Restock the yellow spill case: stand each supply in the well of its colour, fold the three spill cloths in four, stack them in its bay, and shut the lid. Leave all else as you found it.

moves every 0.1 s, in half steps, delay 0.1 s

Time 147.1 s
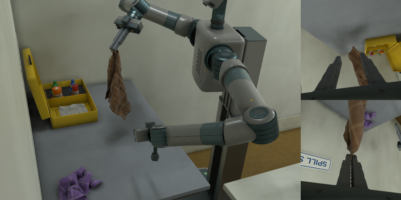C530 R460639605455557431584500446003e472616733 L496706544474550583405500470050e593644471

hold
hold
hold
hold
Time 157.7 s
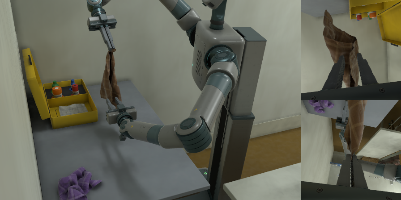C530 R460639605538557427589499546003e493569710 L459699598462503593407500462032e542663481

L494498522
hold
hold
hold
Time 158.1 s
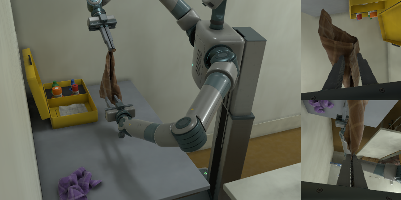C530 R460639605538557427589499546003e493569710 L457699601462503592408500462032e539664483

hold
hold
hold
hold
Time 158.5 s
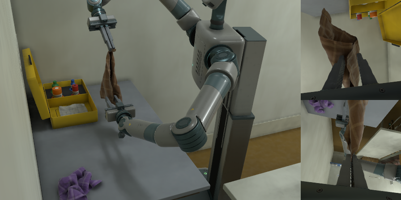C530 R460639605538557427589499546003e493569710 L457699601462503592408500462032e539664483

hold
hold
hold
hold
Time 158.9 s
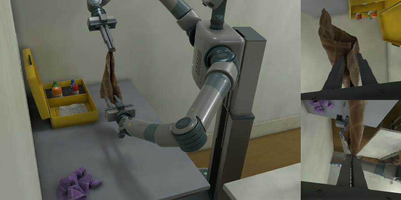C530 R460639605538557427589499546003e493569710 L457699601462503592408500462032e539664483

L502498502500500500493
hold
L502498502500500500493
hold
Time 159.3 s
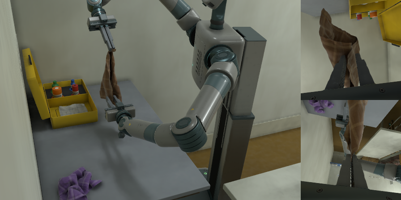C530 R460639605538557427589499546003e493569710 L457699601462503592408500462018e539664483

L502498502498500500493
hold
L502498502500500502497
hold
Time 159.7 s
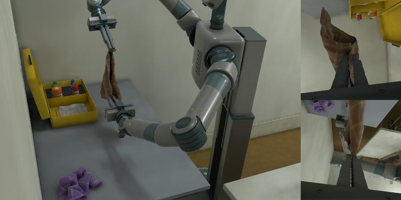C530 R460639605538557427589499546003e493569710 L457699601462504592408500462005e539664483

L502498502500500500497
hold
hold
hold
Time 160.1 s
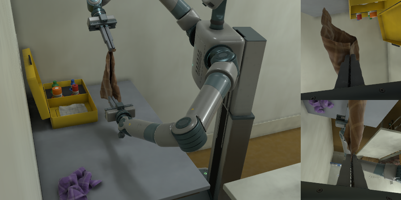C530 R460639605538557427589499546003e493569710 L457698601462503592407500462002e539664483

hold
R502498502498508500500 L502496498494500498504
R500500504498516502500 L503492490488500495500
R498500504496526502500 L505488482480500493500
R498500506496534502500 L508486476475500490500
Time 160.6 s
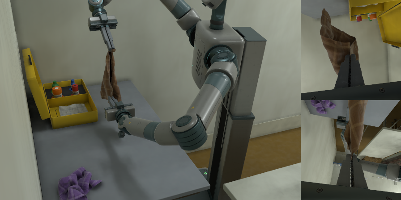C530 R460639605534557425591500541003e494568711 L457698600462507592408500462002e539662483

R498502506494538500500 L506486474471500490500
R496502506494540500500 L504484472471500488500
R494502506494540500500 L504484472469502488500
R492502505496540500500 L504486470469500488500
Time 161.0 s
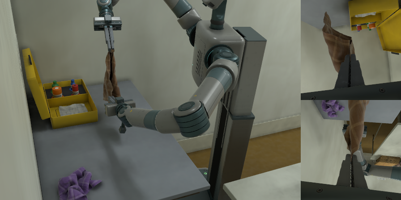C530 R459640605517554418598501521003e498565718 L458696595463523590408500462002e539647481

R494502506496540500500 L506486470469500488500
R495502508496540502500 L508484469471500488500
R495502508494540502500 L506484468471500488500
R495502510494540502500 L506484468471500488500e488382533
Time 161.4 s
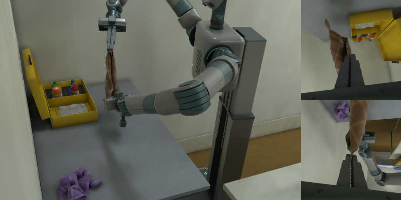C530 R457640606497552415600502498003e502564725 L459694590465540585408500462002e538628482

R493504510494540500500 L506484470469500488500e489392535
R493504510496538500500 L506482470469500488500e498414528
R493504510496538500500 L506482472469502488500e500434522
R493504510496540500500 L506482472471500488500e503448518
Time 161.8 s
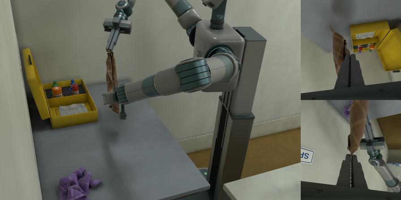C530 R456641607478550416597501475003e501568733 L460691585469556576407500462002e537610487

R491504509496540500500e457564533 L504482472471500488500e501452520
R489504511496540500500e459556517 L504482472471500488500e498452522
R489506513498540498500e468534498 L504482472471500488500e494452526
R489510513502540496500e480508474 L504482474469500488500e492450529
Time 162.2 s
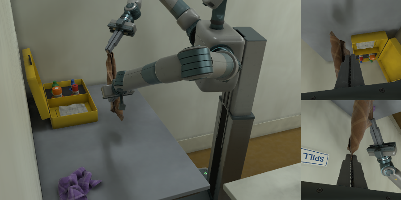C530 R454642608460548422589500454003e496577739 L460689580473570566407500463002e538602490

R489512509504540494500 L506480472469498488500e490450533
R489514507506538494500 L506480474469500490500e487450535
R485514509506540494500 L506480474471500490500e487452537
R485514511508540495500 L506480476471500488500e483458535
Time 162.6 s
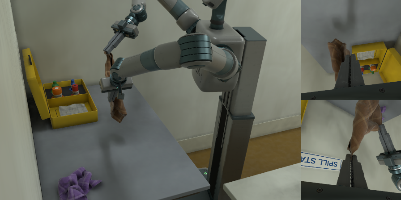C530 R452644610445551434577499436003e493577734 L461686575478582553407500462002e538593494

R485516511508540495500 L504478478471500488500e484466533
R485520511508538495500 L504478478471500488500e480472531
R483528513511528491500 L506478478471500488500e480478529
R481538515513518485500 L504476478471500488500e478482528
